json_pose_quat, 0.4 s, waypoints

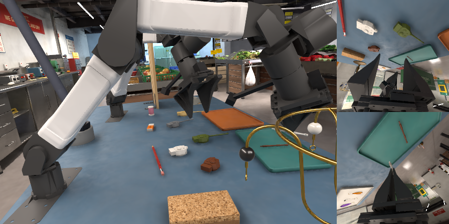R 610 -246 91, 52 17 -84, 34 86 38, 3. L 419 -102 105, 33 -40 -86, 79 61 2, 63. Camera 360 -707 274, -4 96 -26, 100 2 -8
{"right": {"position": [0.610, -0.246, 0.091], "rotation": [0.243, 0.220, 0.933, 0.148], "gripper": 0.003}, "left": {"position": [0.419, -0.102, 0.105], "rotation": [0.244, 0.429, 0.863, -0.109], "gripper": 0.063}}

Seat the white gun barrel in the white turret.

{"right": {"position": [0.588, -0.288, 0.115], "rotation": [0.180, 0.408, 0.864, 0.235], "gripper": 0.000}, "left": {"position": [0.367, -0.159, 0.069], "rotation": [0.187, 0.563, 0.795, -0.129]}}
